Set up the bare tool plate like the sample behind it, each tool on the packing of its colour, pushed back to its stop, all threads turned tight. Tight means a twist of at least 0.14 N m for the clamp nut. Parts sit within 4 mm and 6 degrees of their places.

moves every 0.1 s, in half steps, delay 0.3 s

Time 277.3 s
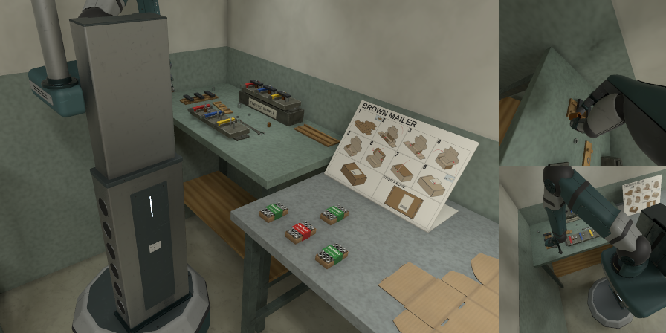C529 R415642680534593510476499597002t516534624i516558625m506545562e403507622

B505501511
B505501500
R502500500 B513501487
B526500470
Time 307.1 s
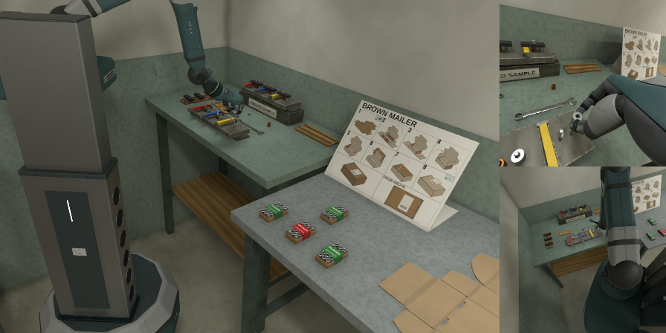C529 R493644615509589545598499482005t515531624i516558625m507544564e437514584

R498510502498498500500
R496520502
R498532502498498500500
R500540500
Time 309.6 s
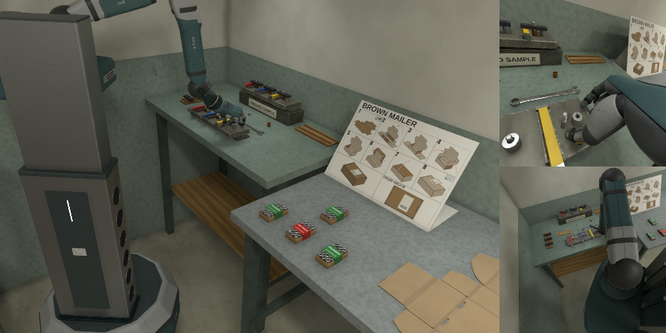C529 R493656615509589545599498484029t515516624i515577626m507543573e442525586

R500492500
R500482500
R506468504498498500500
R515456513494492500500
R533460524486484499500
R548480537480478499500
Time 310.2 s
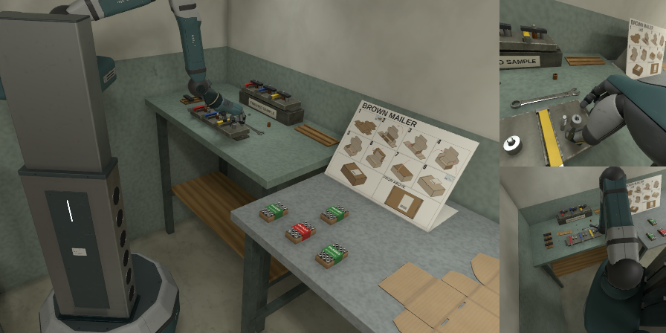C529 R493654615509589544599498484029t515516624i515577626m507543574e441523586

R557498544478474499500
R561506546476472496500
R561508546476470496500
R559508546476470496500
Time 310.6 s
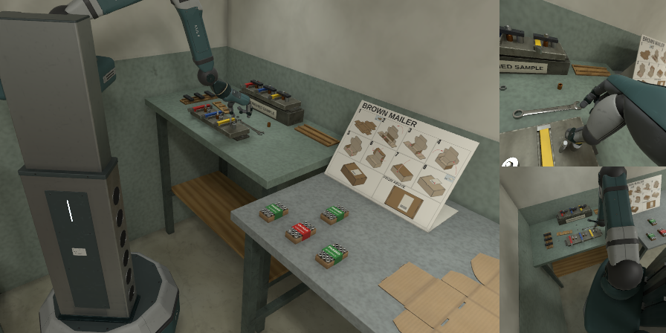C529 R501647621504593535600497497029t515516624i515577626m507543574e438519586

R559510546478470497500
R561510546478472497500
R557508544480472497500
R552508539482474497500
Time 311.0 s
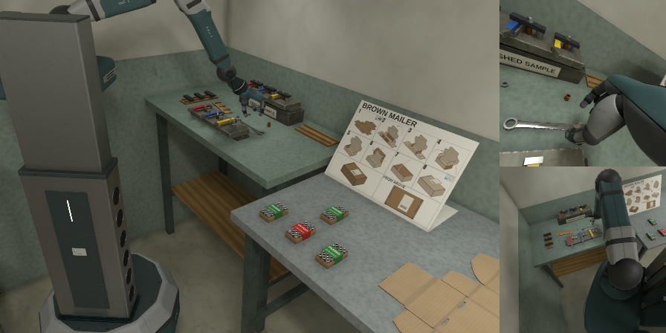C529 R513650630500598518598496520029t515516624i515577626m507543574e440526590

R544510533484478497500
R534514526488482497500
R523518519492488498500
R511520511496494498500
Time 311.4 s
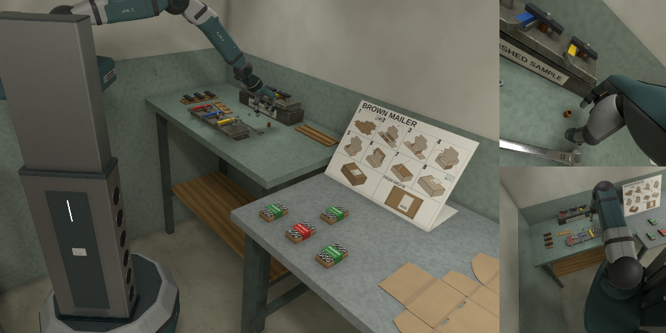C529 R525652638499600504592499539029t515516624i515577626m507543574e443537593

R504516502
hold
hold
hold
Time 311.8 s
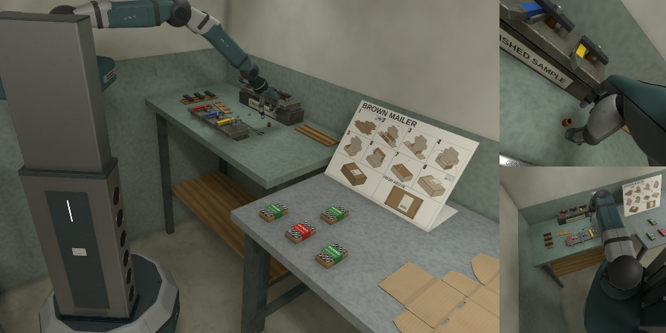C529 R530656642500600498589501546029t515516624i515577626m507543574e443548595

R502508500t500511500i500489500
R504520500t500504500i500496500
R504528500t500504500i500496500
R502532498t500504500i500495500
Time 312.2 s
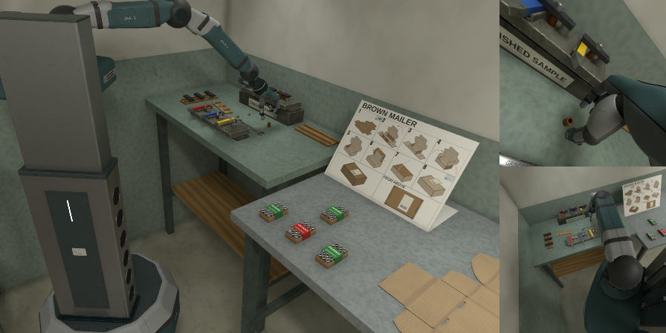C529 R530656641501600498589500546029t515516624i515577626m507543574e444548595

R500526500t500504500
R498518500t500505500
R500508500t500503499i500495499
Rt500502500i500499500
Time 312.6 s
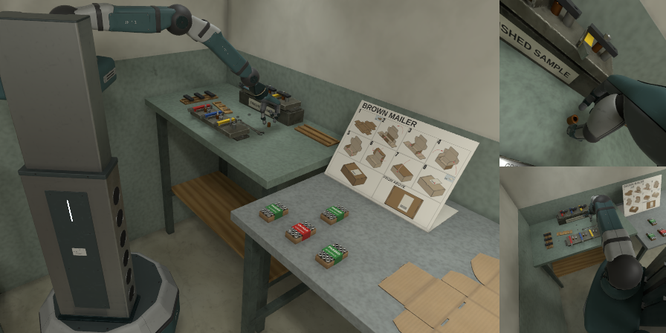C529 R530662641500600498589500546018t515523625i515569626m507543574e444554595

hold
Ri500501500
Rt500505500i501494500
R498500500i500494500
Rt500505500i500494500
Rt499505500i500494500
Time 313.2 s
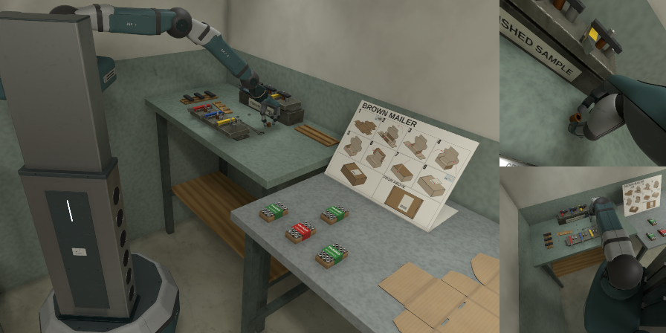C529 R530664641501600498589500546012t515527625i515566626m507543574e444557595

Rt500505500i501494500
Rt500501499i501497499
Rt501505498i501494497m500500499
Rt501510497i501490496m500500497
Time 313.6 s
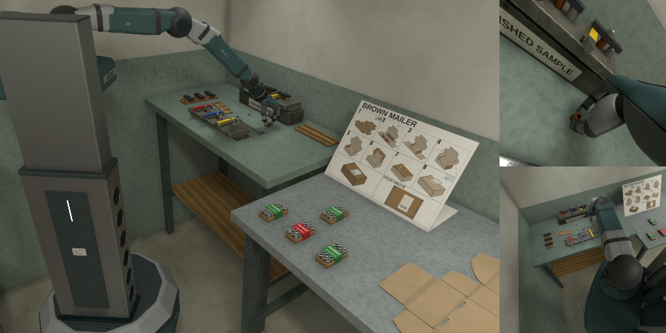C529 R530664641501600498589500546004t515532625i516560626m507543574e444556595

Rt502513496i502489496
Rm500500497
Ri502489496m500500497
Rm500500497
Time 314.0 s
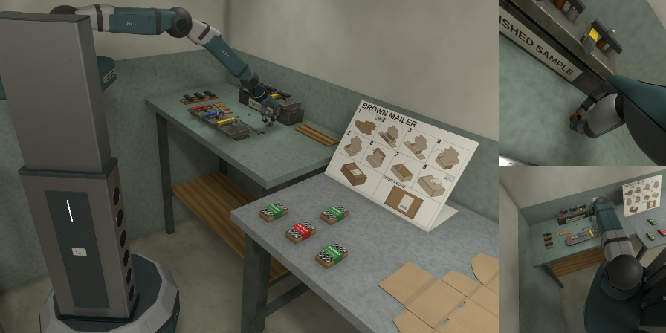C529 R530664641501600498589500546003t515533624i516557625m507543573e444556595

Rm500500497
hold
Rm500500497
R500498500
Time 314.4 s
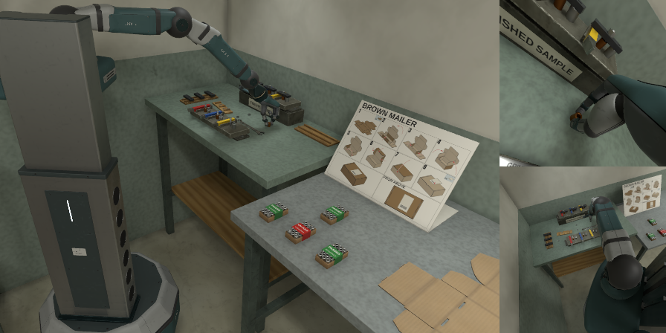C529 R530664641501600498589500546002t515534624i516557625m507543569e444556595

R500490500
R498478498m500501498
R485468491
R469462484500500498500
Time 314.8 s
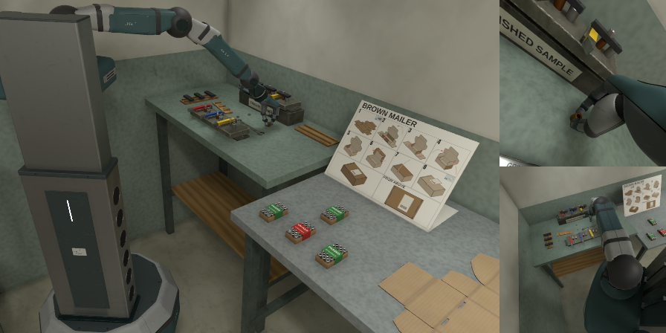C529 R530664641501600498589500546002t515534624i516557625m507544566e444556595

R445462475
R428466467500498498500m500501499
R418470463500498498500
R416472461500498498500
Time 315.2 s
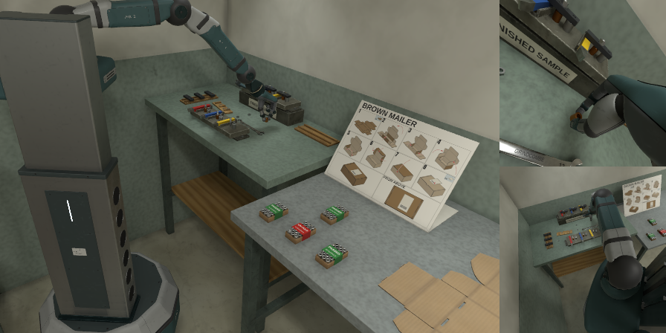C529 R526657639502600499589499546002t515534624i516557625m507545564e443546595

R418474461498498498500
R420476461498498498500
R428478465498498498500
R436480470
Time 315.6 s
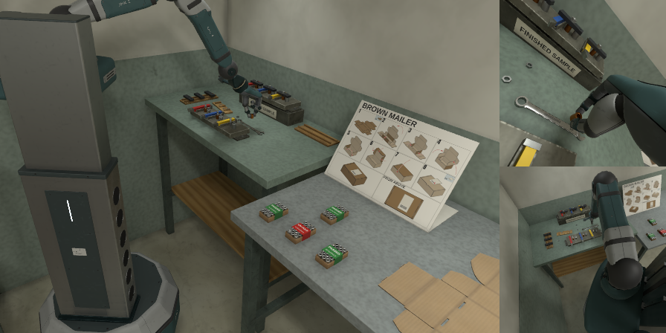C529 R509650631504600499588497547003t515534624i516557625m507546563e440527593

R449484477498498500500
R461488482
R471492486500500500500
R481494491500500500500
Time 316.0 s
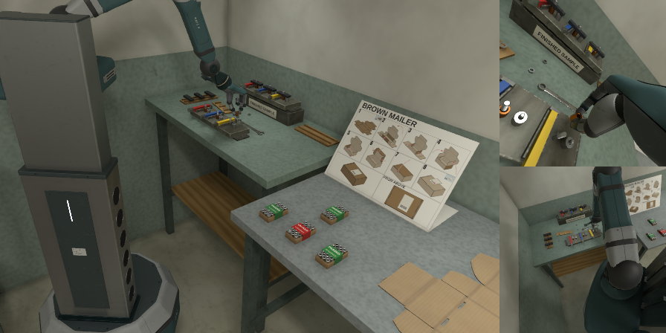C529 R494646624506600499587495549003t515534624i516557625m507546563e435515591

hold
hold
R500500500
hold
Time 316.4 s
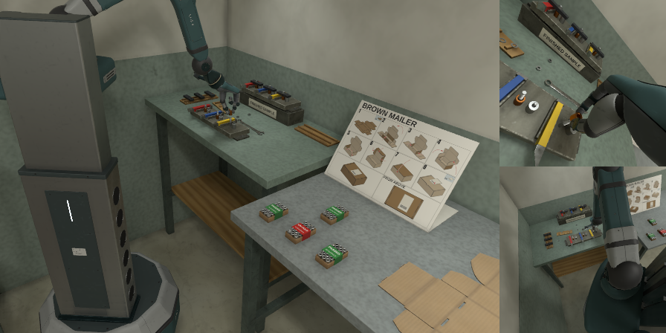C529 R488644621507600499587495549003t515534624i516557625m507546563e432511590

R500502500
R500510498t503512496
R500520498
R502532498502502498500
R502540498
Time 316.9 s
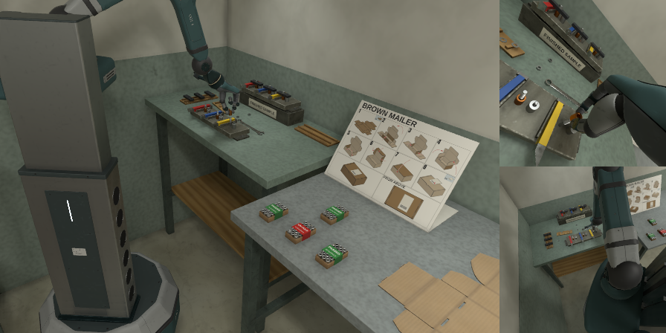C529 R488644621506600498587495549003t515534624i516557625m507546563e432511590

R500540500500500500500
R498532500
R498522500
R498514500
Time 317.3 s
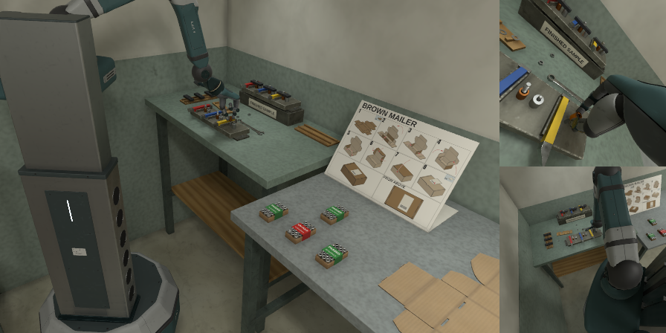C529 R489651621507600499587494549002t517534624i516558625m507546563e435516591

R500508500t501510497
hold
hold
hold
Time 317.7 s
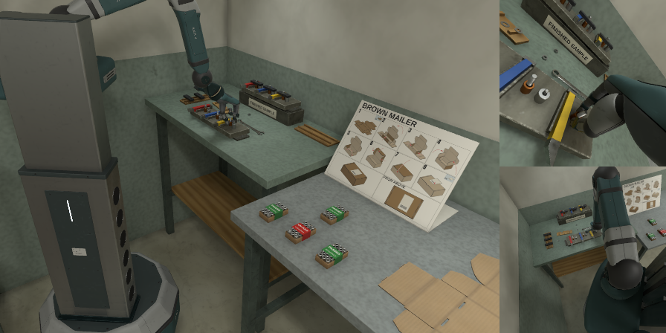C529 R489656621507600499587495549002t517534624i516558625m507546563e437521592

Rt501505498i501494498
Rt500501500i500499500
Rt500498500i500502500
Rt500496500i499504500
Rt500489500i500512499m500500502
Rt499478500i499522499m500497504
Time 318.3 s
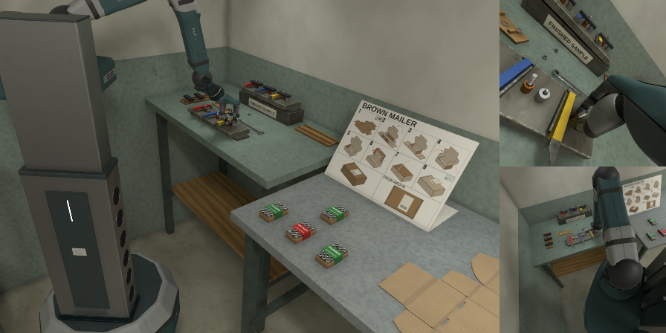C529 R489656621507600499587495549003t517534624i516559626m507546563e437521592

Rt499482500i500519500m500499504
Rt499489500m500499508
hold
Ri500501500m499500506
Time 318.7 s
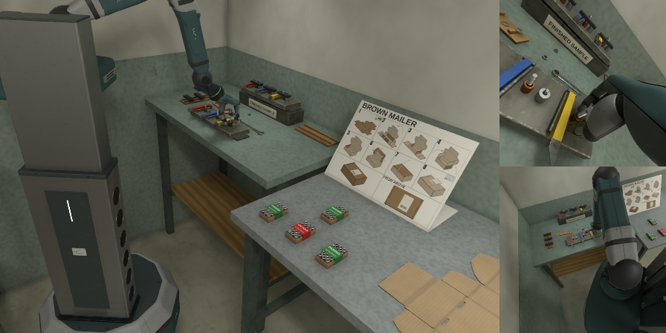C529 R489656621507600499587495549020t516523624i516570625m507545565e437521592

hold
hold
hold
hold
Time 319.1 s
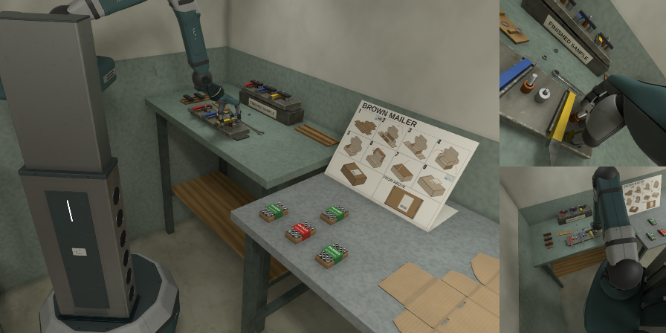C529 R489656621507600499587495549036t515512624i516582625m507544573e437521592

R500492500
R498482500
R498466502
R496448508
R482444527502496502500
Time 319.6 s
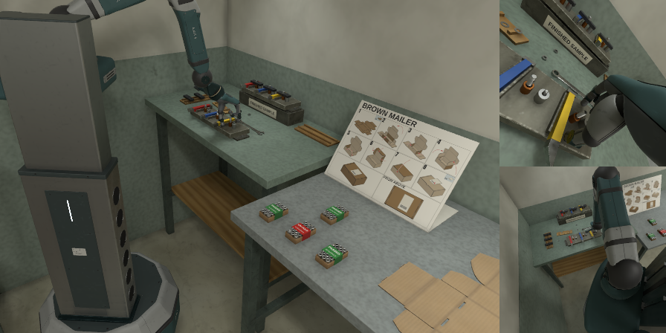C529 R489655621507600499587495549036t515512624i515582625m506544574e437520592

R465456554504492502500
R451476577504488502500
R444492587504486504500
R442502591506486504500
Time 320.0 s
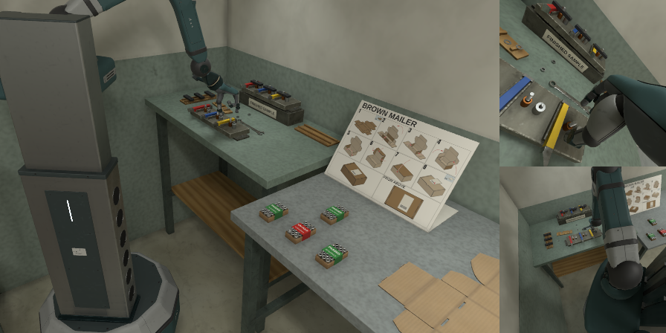C529 R486645625506600500586494551036t515512624i515582625m506544574e433512591

R442504593506486504500
R440504592506486504500
R440504590506486504500
R440504590506486504500
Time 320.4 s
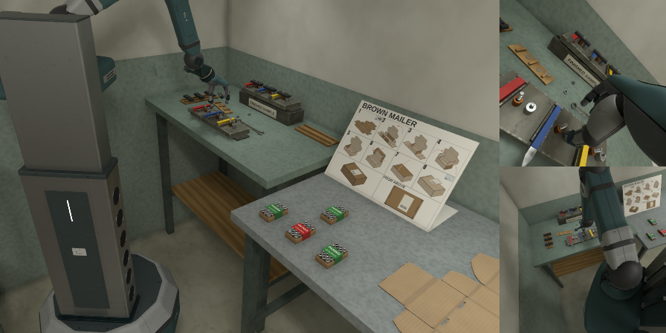C529 R475643643504600504581495559036t515512624i515582625m506544574e426510599

R442504591506488504500
R440504592506488504500
R440504592504488506500
R440502592504488506500
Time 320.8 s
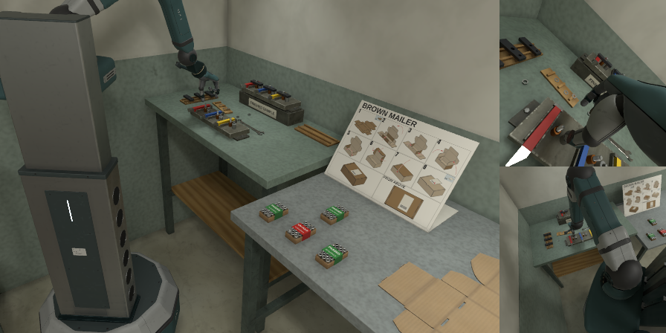C529 R462644662500600508575495566036t515512624i515582625m506544574e420512609

R440504590504488504500
R440504590506490504500
R440504590506490506500
R445504585504492506500
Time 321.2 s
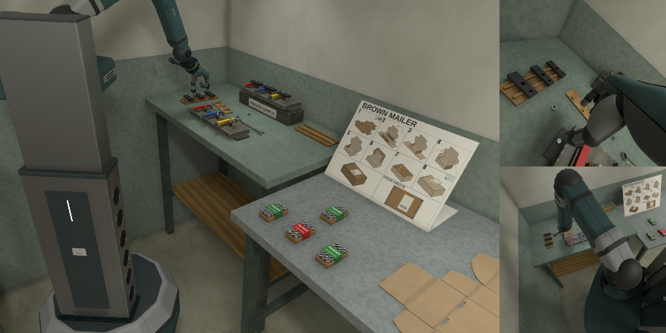C529 R450645681495599510569496573036t515512624i515582625m506544574e412516618

R451510575504492504500
R460518560504494504500
R474530538
R485532521
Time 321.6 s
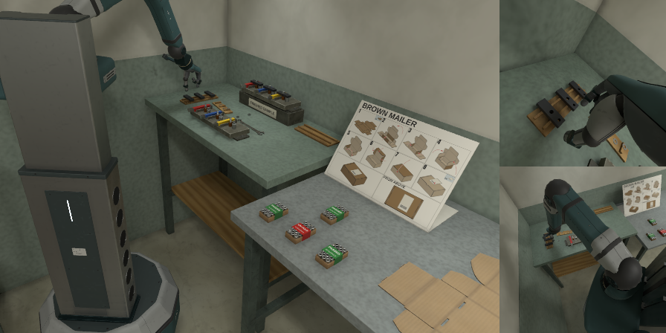C529 R438646699491599512564497577036t515512624i515582625m506544574e406521625

R494526508
R498516502
R500508500
hold
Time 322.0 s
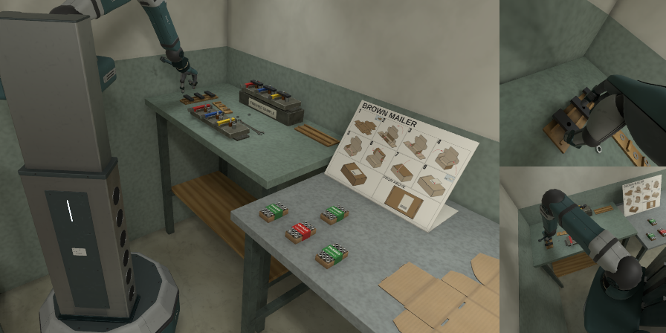C529 R433652707488598513562497578036t515512624i515582625m506544574e403528630

hold
R502508500500498498500t500506500i500494500
R502520500t500512500i500488500
R502530500t500512500i500488500
R500532498t500511500i500488500
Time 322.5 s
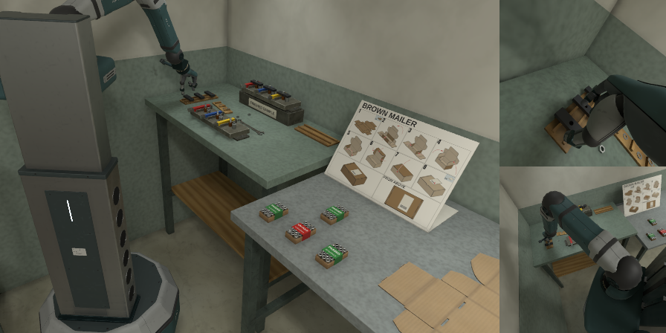C529 R433654707488598513562497578036t515512624i515582625m506544574e403530631

R500526500t500509500i500488500
R500518500t500509500i500489500
R500508500t500509500i500494500
Rt500501499i500497499
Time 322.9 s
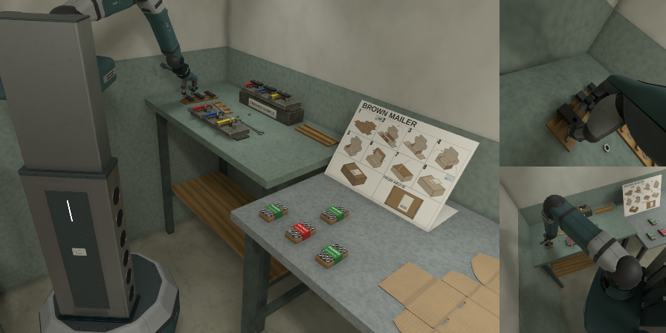C529 R434659707489599513561496579018t515524624i516570626m506544574e404535632

Rt500507497i501491496m500500498
Rt500512495i502485494m500500497
Rt501514496i503485495
Rt501515496m500500497
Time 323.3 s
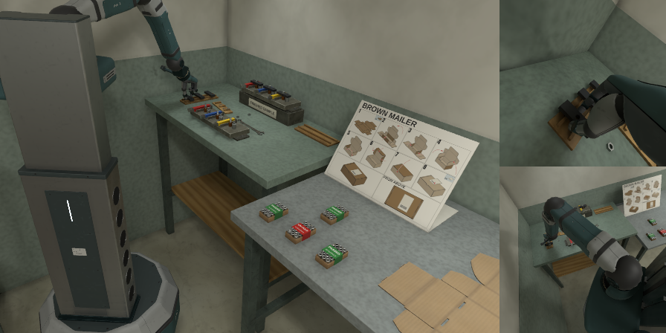C529 R434661707489599513561496579010t516529625i515563626m506544574e404537632

Rm500500497
Rm500500497
Rm500500497
hold
